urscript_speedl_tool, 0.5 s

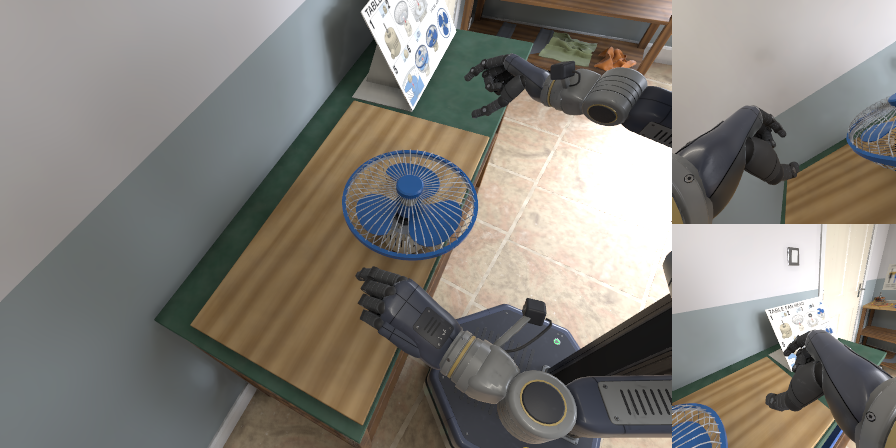R 229 520 638, -75 64 18, -6 -32 94, 45, tips 15 5 125, 15 88 125, 6 43 74, -10 40 66, -21 39 59. L 6 521 224, -56 64 53, 52 77 -38, 29, tips 15 -16 124, 15 -77 125, 6 -44 74, -10 -40 66, -21 -39 59. Base. Camera 757, -8 83 55, 100 10 0

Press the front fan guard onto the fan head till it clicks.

speedl(in_tool([-0.001, 0.000, 0.003, 0.00, 0.00, 0.00]), a=5) # right
rq_move(133) # right
set_thumb([0.000, 0.000, 0.000]) # right
set_index([0.000, 0.000, 0.000]) # right
set_middle([0.000, 0.000, 0.000]) # right
set_ring([0.000, 0.000, 0.000]) # right
set_little([0.000, 0.000, 0.000]) # right
speedl(in_tool([0.000, 0.000, 0.000, 0.00, 0.00, 0.00]), a=5) # left
rq_move(177) # left
set_thumb([0.000, 0.000, 0.000]) # left
set_index([0.000, 0.000, 0.000]) # left
set_middle([0.000, 0.000, 0.000]) # left
set_ring([0.000, 0.000, 0.000]) # left
set_little([0.000, 0.000, 0.000]) # left
set_base([0.000, 0.000, 0.000])
